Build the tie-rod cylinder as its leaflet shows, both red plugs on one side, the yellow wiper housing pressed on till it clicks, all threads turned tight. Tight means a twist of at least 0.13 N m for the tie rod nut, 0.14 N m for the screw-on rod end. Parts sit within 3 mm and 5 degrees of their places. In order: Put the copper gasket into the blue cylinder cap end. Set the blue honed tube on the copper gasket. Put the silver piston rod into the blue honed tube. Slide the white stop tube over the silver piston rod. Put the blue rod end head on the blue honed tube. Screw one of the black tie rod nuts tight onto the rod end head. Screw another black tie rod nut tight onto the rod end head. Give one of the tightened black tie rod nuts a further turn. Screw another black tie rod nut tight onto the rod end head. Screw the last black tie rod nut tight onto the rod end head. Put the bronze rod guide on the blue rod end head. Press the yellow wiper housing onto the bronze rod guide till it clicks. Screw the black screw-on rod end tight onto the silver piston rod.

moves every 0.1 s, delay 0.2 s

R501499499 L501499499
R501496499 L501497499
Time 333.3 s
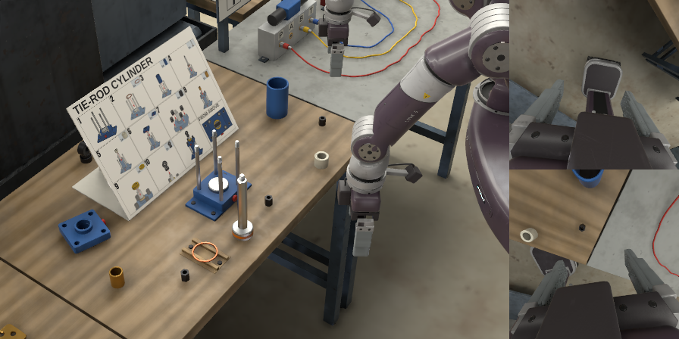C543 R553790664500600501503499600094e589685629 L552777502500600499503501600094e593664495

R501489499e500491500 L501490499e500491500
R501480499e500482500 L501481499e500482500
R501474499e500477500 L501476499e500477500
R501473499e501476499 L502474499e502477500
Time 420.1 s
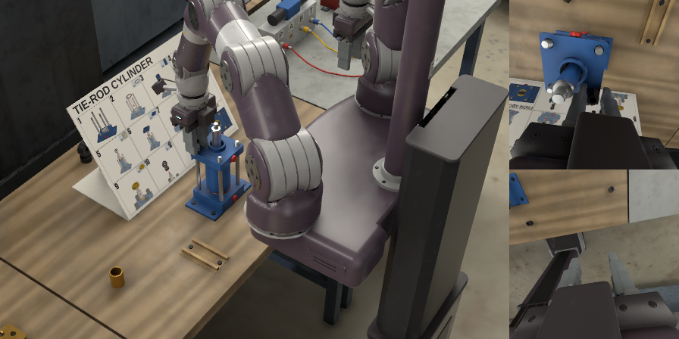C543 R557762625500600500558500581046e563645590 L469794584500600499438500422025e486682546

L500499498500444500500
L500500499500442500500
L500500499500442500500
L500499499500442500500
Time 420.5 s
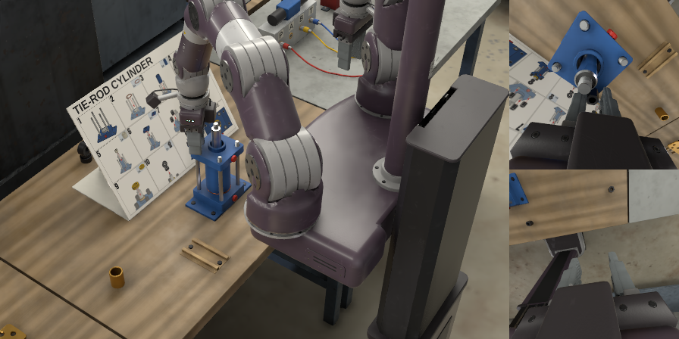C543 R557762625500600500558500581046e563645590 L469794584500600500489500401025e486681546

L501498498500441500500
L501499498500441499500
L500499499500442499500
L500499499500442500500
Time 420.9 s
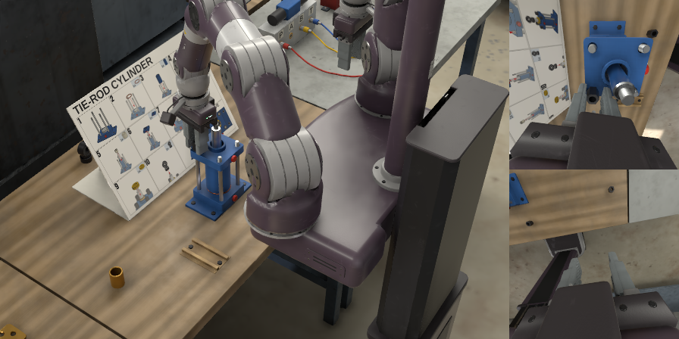C543 R557762625500600500558500581046e563645590 L469794584499600500569500428025e486682546

L500499499500442500500
L501500499500442500500
L501499499500442500500
L500499499500442500500
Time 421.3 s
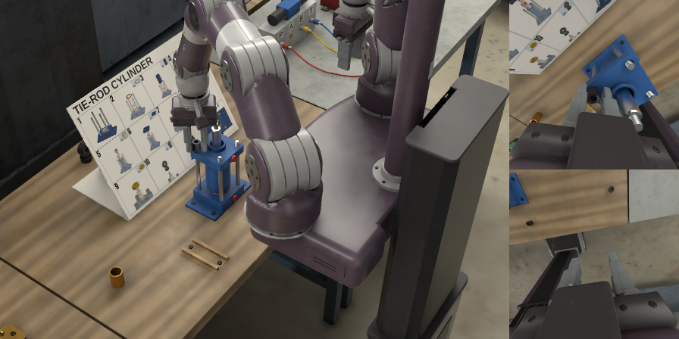C543 R557762625500600500558500581046e563645590 L469794584500600500598500517025e486682546

L500499498500441499500
L500499499501441500500
L500499500500442500500
L501499499500442500500
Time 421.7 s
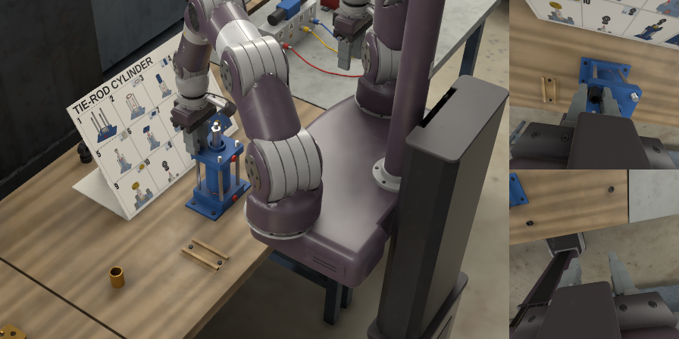C543 R557762625500600500558500581046e563645590 L469794584500600500550500587025e486682546

L500499498500442500500
L500499498501442500500
L500499499501443500500
L500499499500443500500
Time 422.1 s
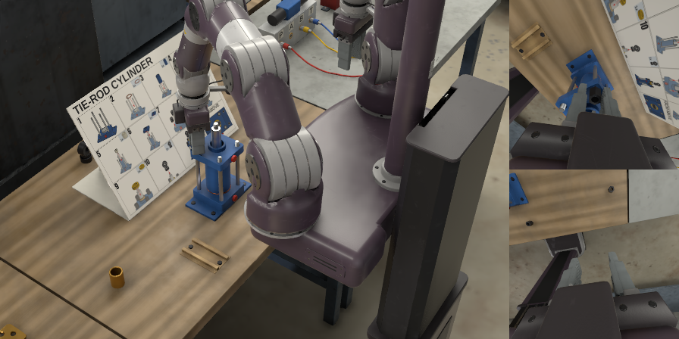C543 R557762625500600500558500581046e563645590 L469794584500600499465501594025e486682546

L501499499500442500500
L501499499500446500475
L500499498500466500500
L502500498500487500500
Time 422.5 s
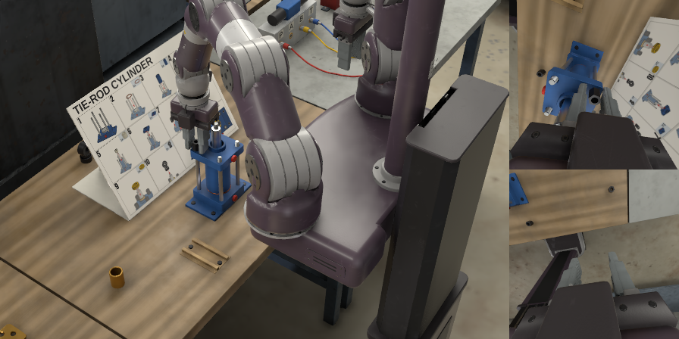C543 R557762625500600500558500581046e563645590 L469794584500600499406500535025e486682546

hold
L501500498500505500500
L501500498500525500500
L501500498500546500500
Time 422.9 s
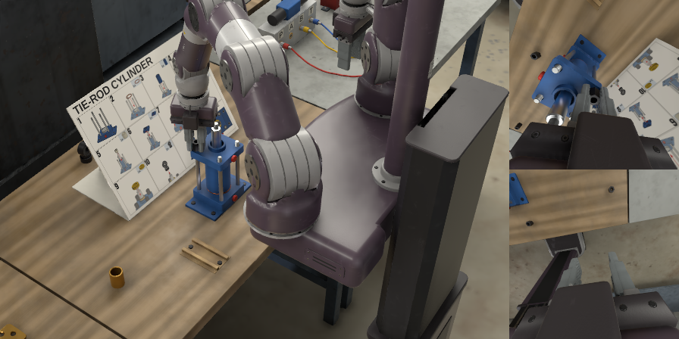C543 R557762625500600500558500581046e563645590 L468794584500600500401500515016e486682546

L502500498500557500500
L502500498500559500500
L502500498500559500500
L502500497500559500500
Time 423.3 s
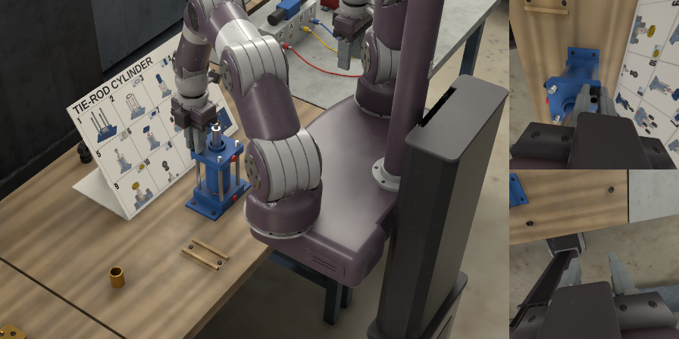C543 R557762625500600500558500581046e563645590 L468794584500600500432500574016e486682546

L502500497500559500500
L502500497500559500500
L502500497500560500500
L502500497500559500500
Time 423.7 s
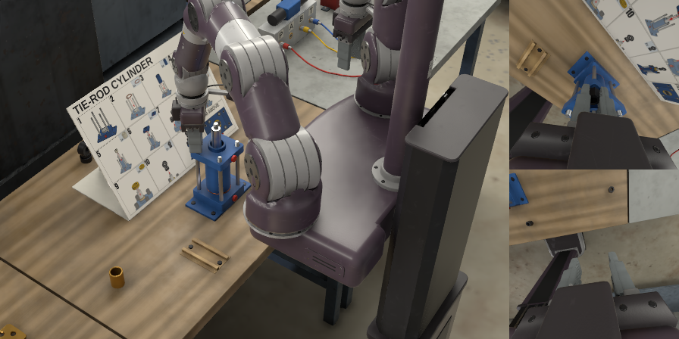C543 R557762626500600500558500581046e563645590 L468794585500600500512500599016e486682546

L502500497500559500500
L502500497500560500500
L502500496501560500500
L502500496501559500500
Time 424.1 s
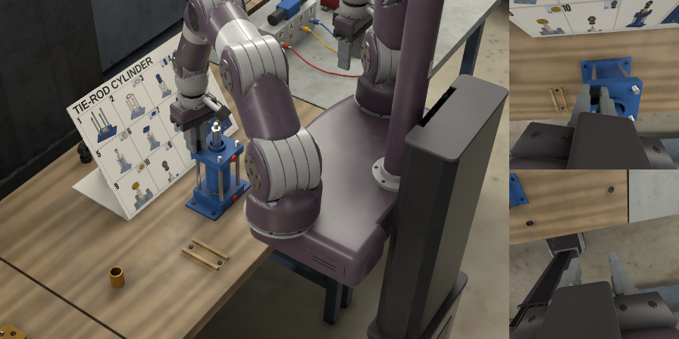C543 R557762625500600500558500581046e563645590 L468794585500600499577500563016e486682546

L502500496500559500500
L501500496500559500500
L501500496500559500500
L501500496500559500500
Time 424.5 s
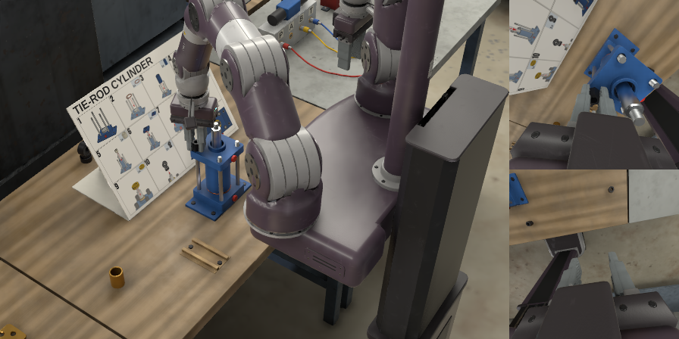C543 R557762626500600500558500581046e563645590 L469795585500600500595500470016e486682545

L501500496500559500500
L501500497500559501500
L501500497500559501500
L501500497500559501500
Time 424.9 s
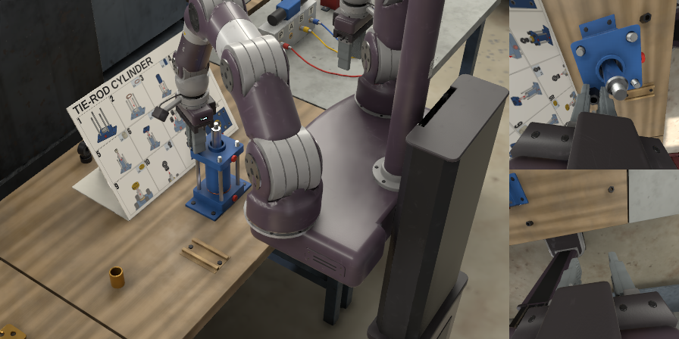C543 R557762625500600500558500581046e563645590 L469795585500600500539500408016e486682545

L501500497500559501500
L501500497500555500500
L501500497500535500500
L501500497501514500500
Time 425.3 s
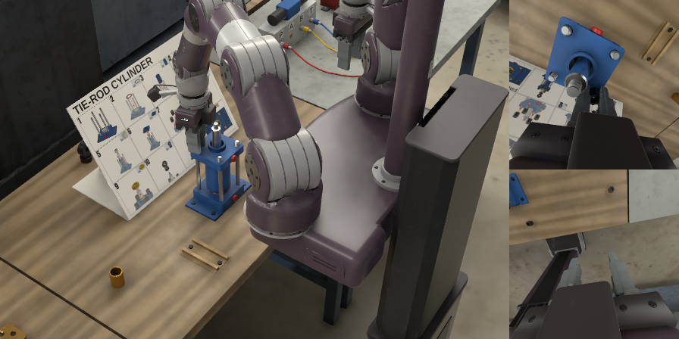C543 R557762625500600500558500581046e563645590 L469795585500600499464500407016e486682546

hold
hold
L501500498500500500510
L501500498500500500509
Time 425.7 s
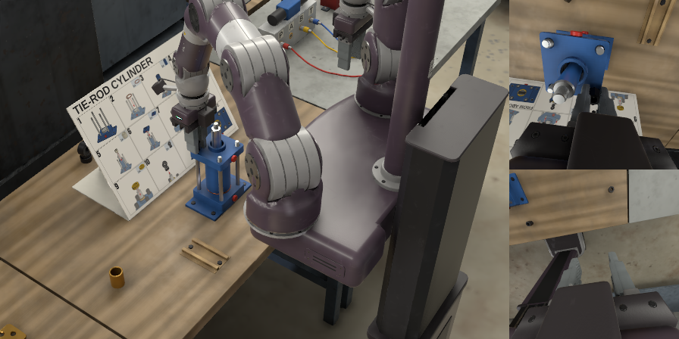C543 R557762626500600500558500581046e563645590 L469795584500600499437500422016e486682545

hold
L500499498
L500499499501497500500
L500499499501476500500
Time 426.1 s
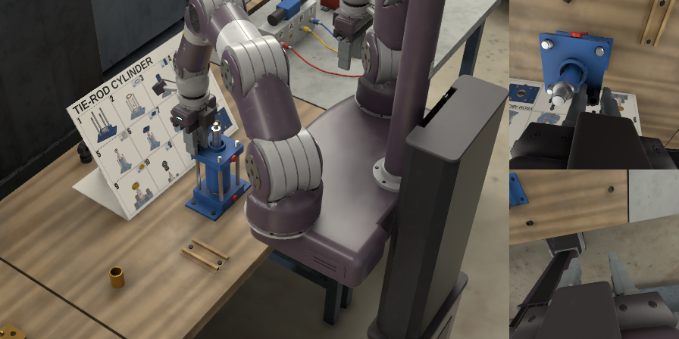C543 R557762625500600500558500581046e563645590 L469795584500600499438499422025e486683546

L500499499500454500500
L500499498500444500500
L500499498500442500500
L500499499500442500500
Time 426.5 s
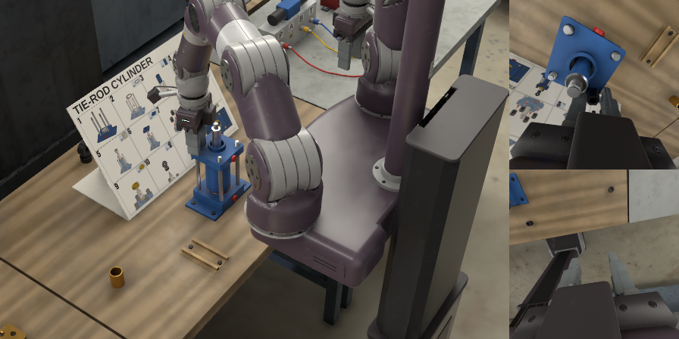C543 R557762625500600500558500581046e563645590 L469795584500600500479500402025e486682545

L500499499500442500500
L501499499500442500500
L501499498500442500500
L500499498500442500500
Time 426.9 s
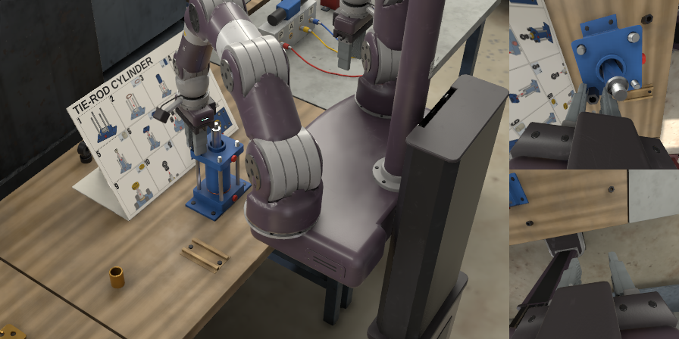C543 R557762625500600500558500581046e563645590 L469795584500600500552500414025e486682545

L500499499500442499500
L500499499500442499500
L500499500500442500500
L501499499500442500500
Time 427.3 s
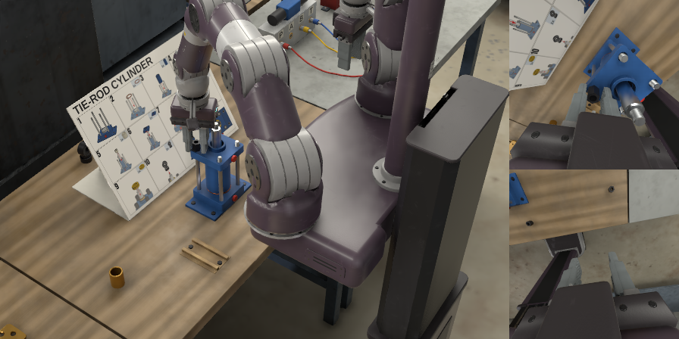C543 R557762625500600500558500581046e563645590 L469795584500600500600500496025e486682545

L501499499500442500500
L500499498500442500500
L500499500501442500500
L501499500500442500500
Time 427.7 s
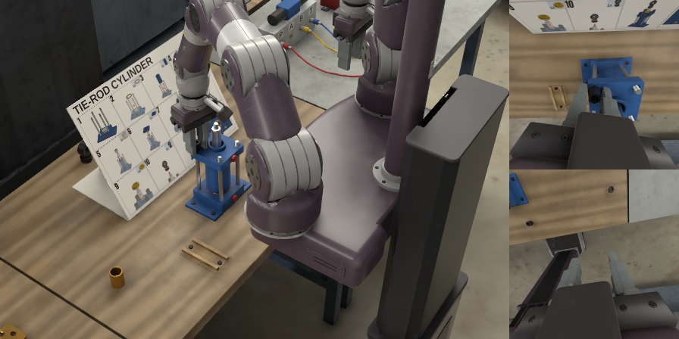C543 R557762625500600500558500581046e563645590 L469795584500600499568501574025e486682545

L501499499500442500500
L500499498500442500500
L500499498501442500500
L500499498501441500500
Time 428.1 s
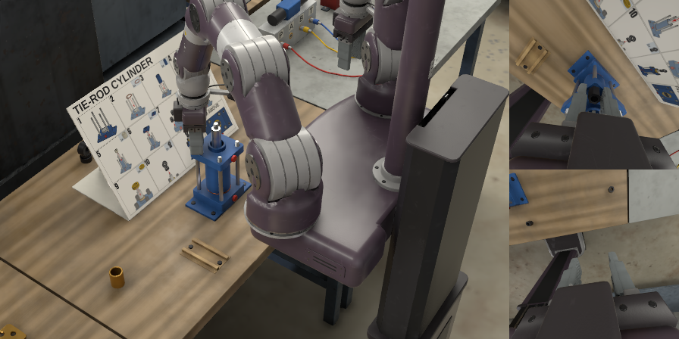C543 R557762626500600500558500581046e563646590 L469795584500600499487501599025e486683545

L500499498500442500500
L500499499500442500500
L500500499500446500475
L500500499500466500500
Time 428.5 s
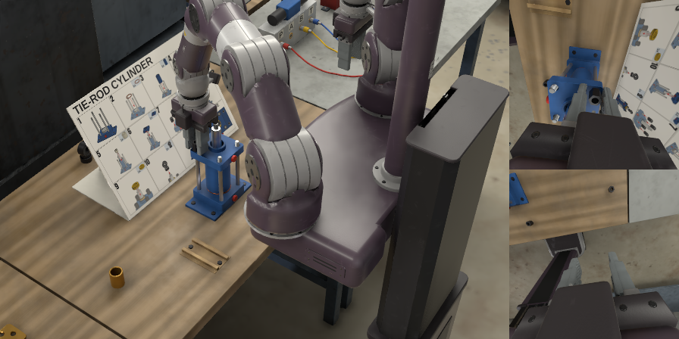C543 R557762625500600500558500581046e563645590 L469795584500600499416500554025e486682545

hold
hold
L501499498500504500500
L501500498500523500500
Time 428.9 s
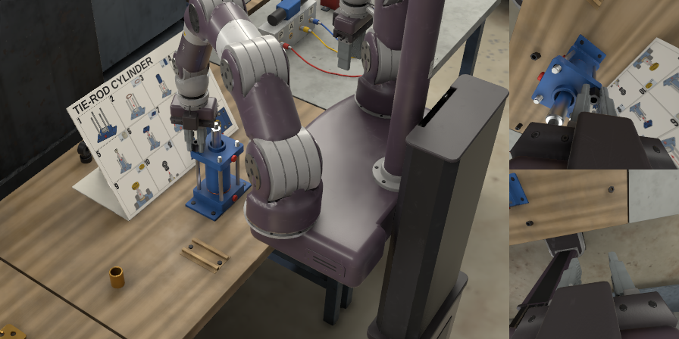C543 R557762625500600500558500581046e563645590 L469795584500600500401500515016e486682545

L501500498500544500500
L502500498500554500500
L502500498500556500500
L502500497500556500500
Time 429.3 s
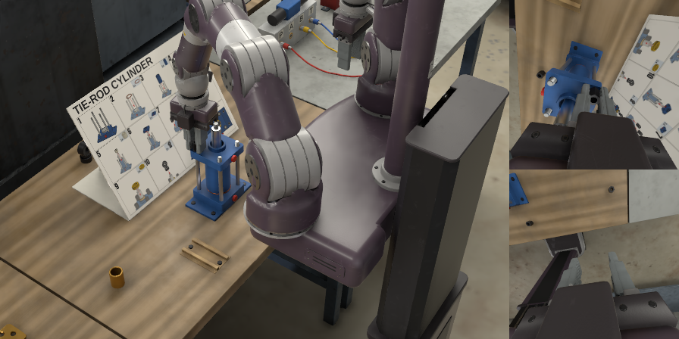C543 R557762625500600500558500581046e563645590 L468795584500600500417500555016e486683545

L502500497500556500500
L502500497500557500500
L502500497500557500500
L502500497500556500500
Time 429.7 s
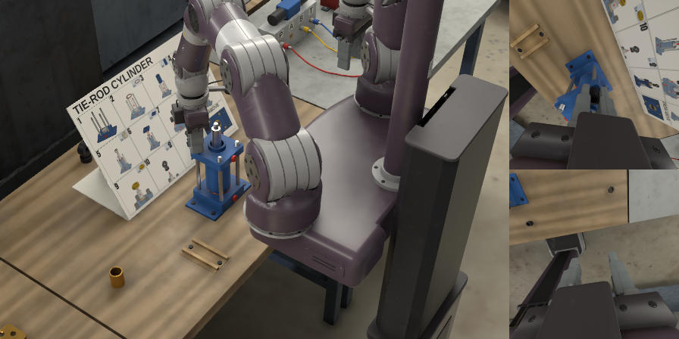C543 R557762626500600500558500581046e563645590 L468795585500600500485500599016e486683545

L502500497500556500500
L502500497500556500500
L502500497500557500500
L502500497500556500500
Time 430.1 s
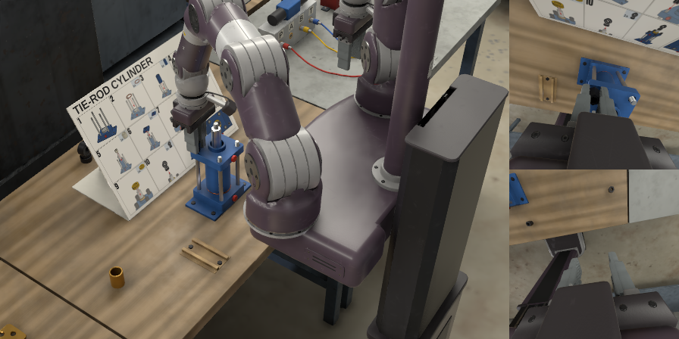C543 R557762625500600500558500581046e563645590 L468795585500600500563500577016e486683545

L502500497500556500500
L502500497500557500500
L501500496500556500500
L501500496500556500500
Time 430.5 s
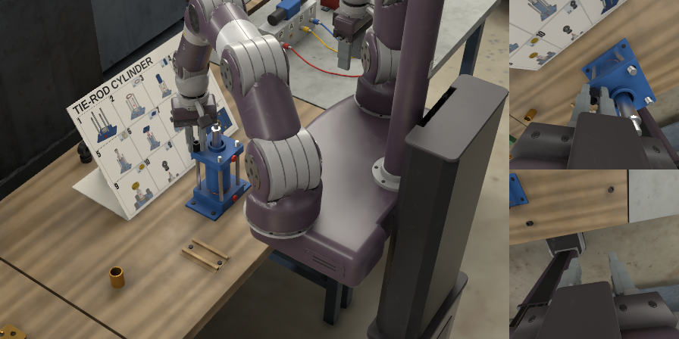C543 R557762625500600500558500581046e563645590 L468795585500600500599500515016e486683545

L501500496500553500500
L501500497500533500500
L501499497500512500500
hold
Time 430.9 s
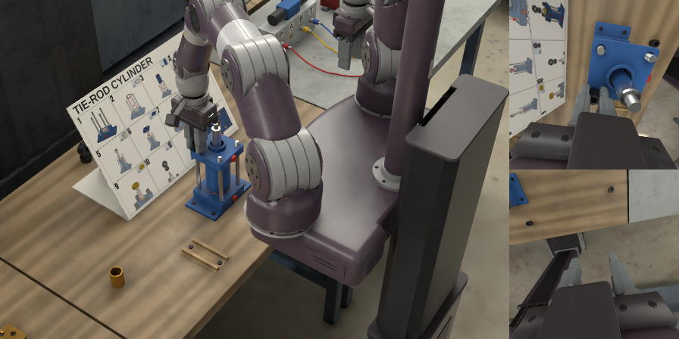C543 R557762626500600500558500581046e563645590 L469795585500600500575500434016e486683545

hold
L501499497500500500510
L501499497500500500509
hold
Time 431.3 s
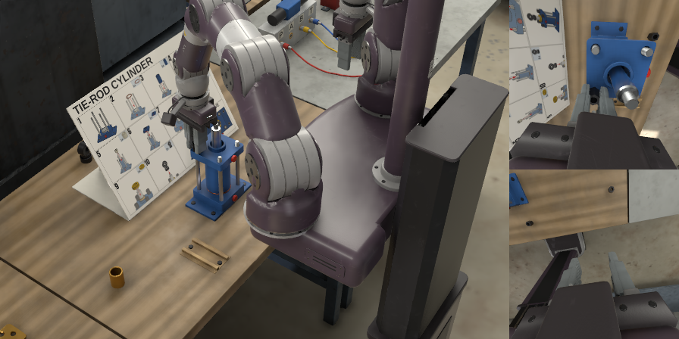C543 R557762625500600500558500581046e563645590 L469795585500600500572500431016e486683545

hold
L500500499
hold
hold
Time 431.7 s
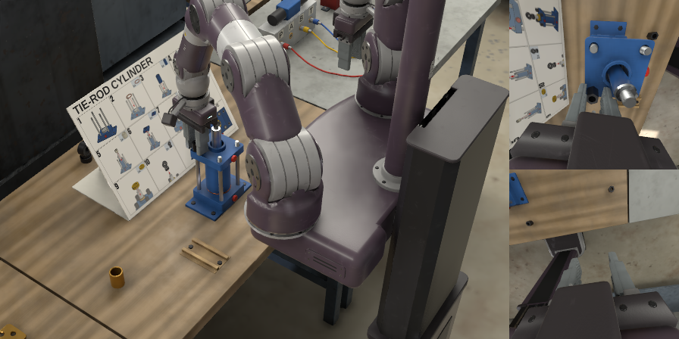C543 R557762625500600500558500581046e563645590 L469795584500600499572500431025e486683545

hold
R499510503500499500494 L500484498
R497522510500497500500 L500469499
R495534517500495500500 L500458499
R493543521500495500500 L500455496500499500521
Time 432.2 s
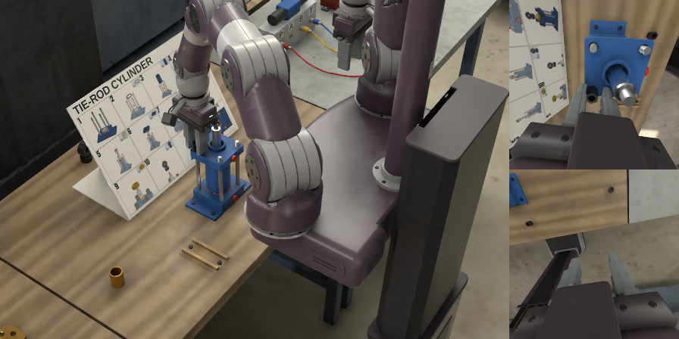C543 R557764626500600500558500582040e563647592 L469793584500600500572500431025e487681545

R492547523501494500500 L498463485500494500500
R492548523501494501500 L495474470500488499500
R492548523502494501500 L491484454500482499500
R492549523502494500500 L488490443499477500500
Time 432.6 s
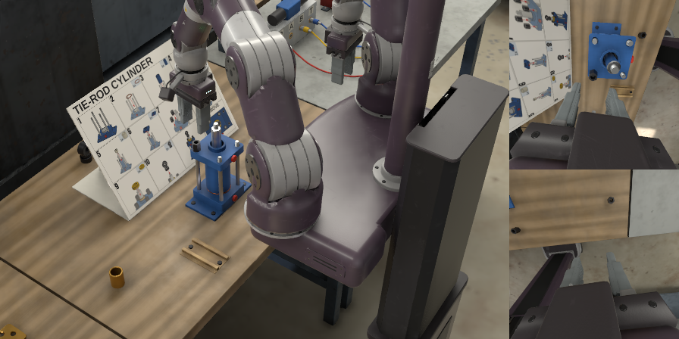C543 R554782635501600498551501586040e559660609 L468776582499600500575501433046e489668538

R492549523501493500500 L487493438499474500500
R492549524501493500500 L488494436499473499500
R493546523502494501500 L488494436499473499500
R493542521502495501500 L488493437499474500500
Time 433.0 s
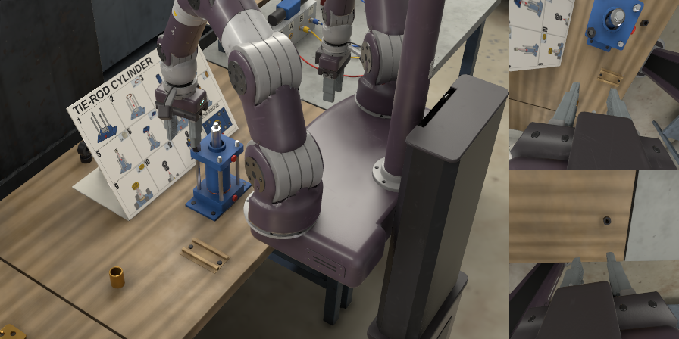C543 R551803646500600498543501590040e555681623 L464771560500600501592501460046e487658524

R495533516502496500500 L488493436498474500500
R497523511501497500500 L488494435498473500500
R498510505 L487494435499473500500
R499502501 L487494436499473500500
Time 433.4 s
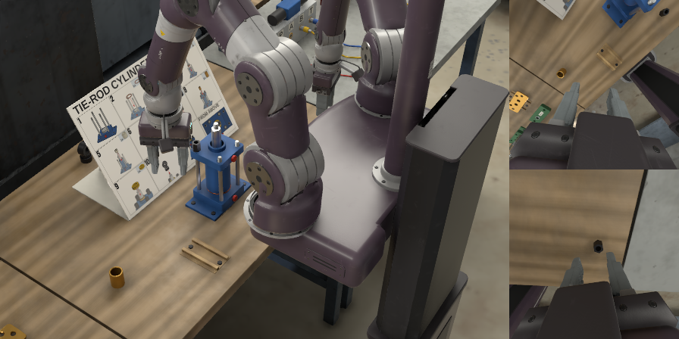C543 R548821655500600499536501593040e553700630 L459768534500600501600500498046e485651509

L488494436498474500500
L488494435498474500500
L488494436498474500500
L488494436498473500500
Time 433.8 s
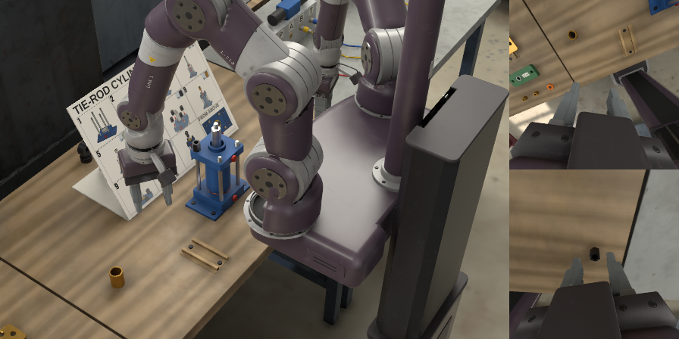C543 R547824657500600499535501594040e553703631 L454766511500600502595499533046e484647494

L489494440498475500500
L491495445498477500500
L493496457498482500500
L495497470498489500500
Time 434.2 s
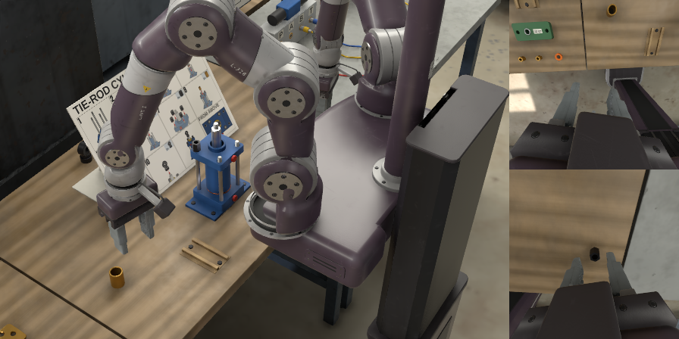C543 R547824657500600499535501594040e553703631 L449763482500600502572499569046e483646481

L498498484498494500500
L500499494
hold
hold
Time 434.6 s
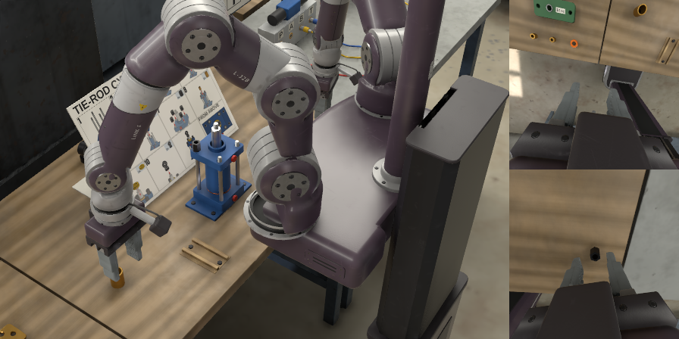C543 R547824657500600499535501594040e553703631 L446762469500600501558499581046e483646476

hold
hold
R500499498
hold
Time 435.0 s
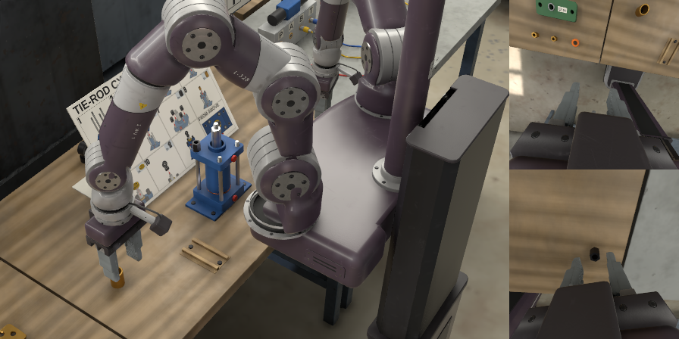C543 R547824657500600499535501594040e553703631 L446762469500600500558500582046e483646476

hold
hold
R501508500501502500500
R501517500501505500500
R501519500
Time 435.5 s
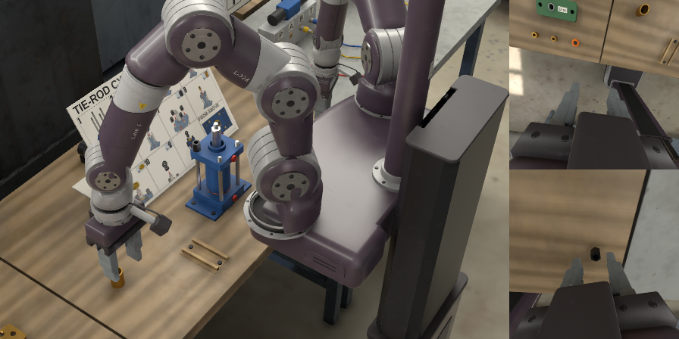C543 R547824657500600499535500594040e553703631 L446762469500600500558500582046e483646476

R501516500
R501510500
hold
hold
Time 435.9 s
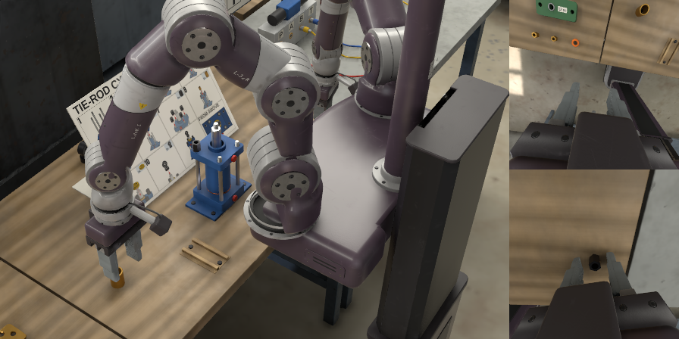C543 R547831657500600500539500592040e553710631 L446762469500600500558500582046e483646476

R500498498500500500460
hold
hold
R501499500
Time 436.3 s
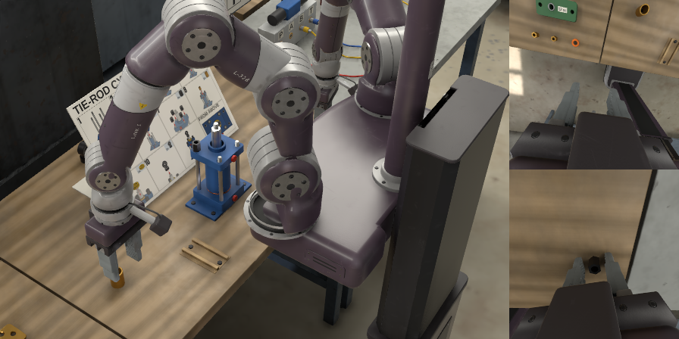C543 R547833657500600500539500592019e553711631 L446762469500600500558500582046e483646476

hold
hold
hold
R498488495500496500500
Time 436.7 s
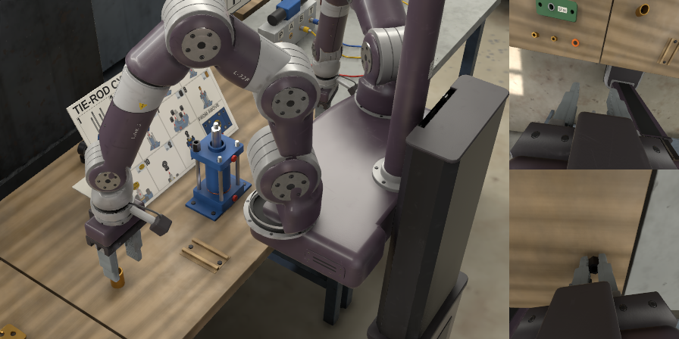C543 R547833657500600500539500592016e553711631 L446762469500600500558500582046e483646476

R493477490500491500500
R485473482500481500500
R479473472500470500500
R473470465500462500500
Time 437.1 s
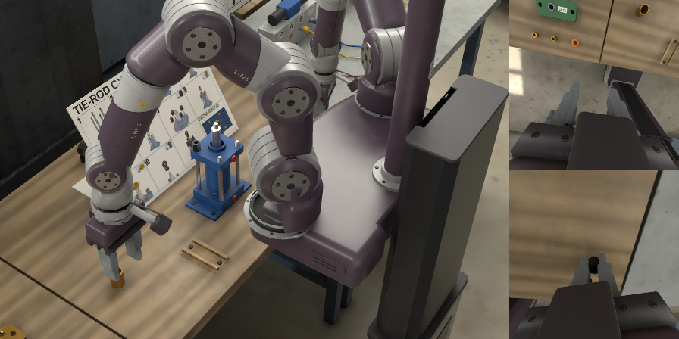C543 R545827655500600501530499595016e552706631 L446762469500600499558501582046e483646476

R469468460499457500500
R467467458498455500500
R467466457498454501500
R467466458499454501500
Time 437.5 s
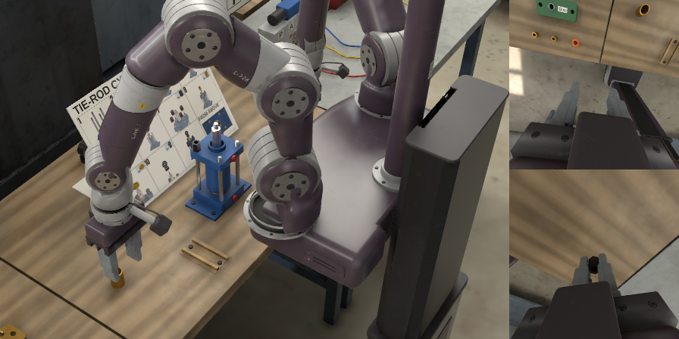C543 R533814640501600501473499596016e542692623 L446762469500600499558501582046e483646476

R468466458499454500500
R468466458499454500500
R467466459499455500500
R467467459498455500500
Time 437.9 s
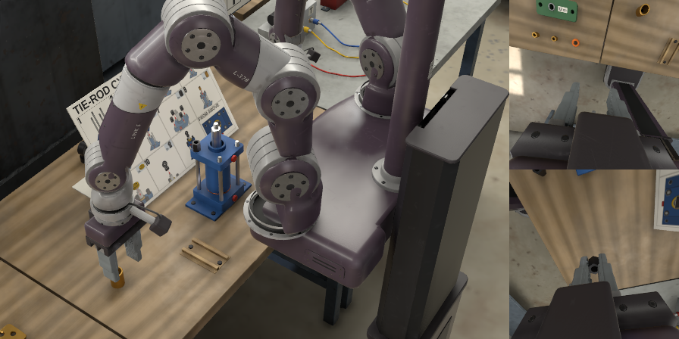C543 R520802624500600501424499564016e531677609 L446762469500600499558501582046e483646476

R468466458498454500500
R468466459498455501500
R469468461498457500500
R473473466499462500500
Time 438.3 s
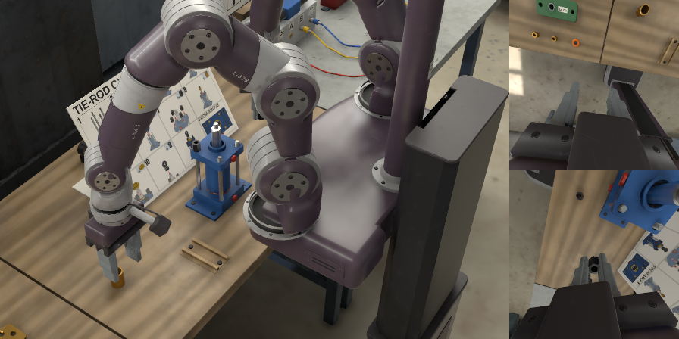C543 R504785604500600501400500494016e524665592 L446762469500600500558500582046e483646476

R479481473499470501500
R486499482498480500500
R492515490499488500500
R497524496
